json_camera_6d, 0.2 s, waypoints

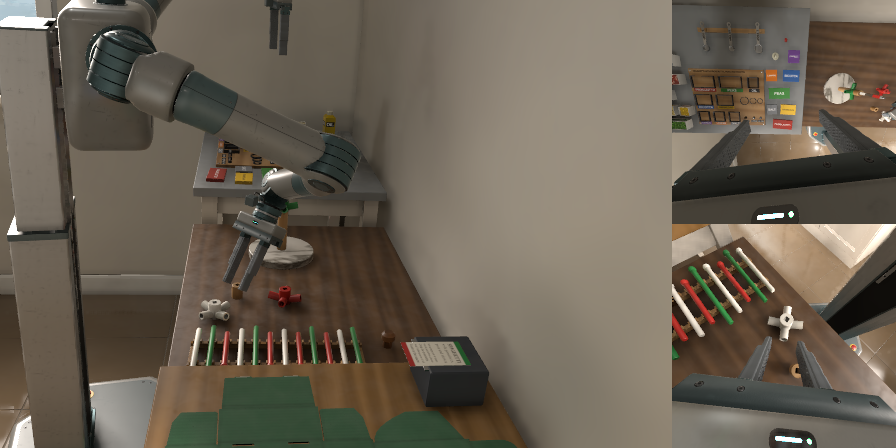R -244 142 1541, -40 91 -7, -77 -29 57, 46. L -182 -550 1974, -8 92 38, 30 38 -88, 128. Base. Camera 803, 8 -92 -38
{"right": {"position": [-0.244, 0.142, 1.541], "rotation": [-0.504, -0.281, -0.817, -0.766, -0.293, 0.573], "gripper": 0.046}, "left": {"position": [-0.182, -0.550, 1.974], "rotation": [0.951, -0.043, 0.305, 0.298, 0.381, -0.875], "gripper": 0.128}, "base": [0.000, 0.000, 0.000]}

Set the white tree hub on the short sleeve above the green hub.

{"right": {"position": [-0.253, 0.163, 1.539], "rotation": [-0.505, -0.281, -0.816, -0.765, -0.294, 0.574], "gripper": 0.038}, "left": {"position": [-0.182, -0.550, 1.974], "rotation": [0.951, -0.043, 0.305, 0.298, 0.382, -0.875], "gripper": 0.128}, "base": [0.000, 0.000, 0.000]}
